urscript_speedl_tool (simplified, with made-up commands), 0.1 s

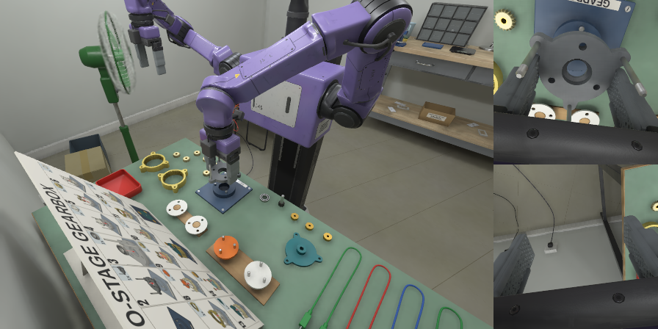R -312 259 815, 0 100 0, 75 0 -66, 94. L -56 419 468, 0 100 0, 75 0 -66, 71. Camera 501, 2 64 77, 100 -3 0

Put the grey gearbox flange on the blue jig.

right: speedl(in_tool([0.000, 0.000, 0.000, 0.00, 0.00, 0.00]), a=5)
right: rq_move(0)
left: speedl(in_tool([-0.002, 0.003, 0.084, 0.00, 0.00, 0.00]), a=5)
left: rq_move(89)
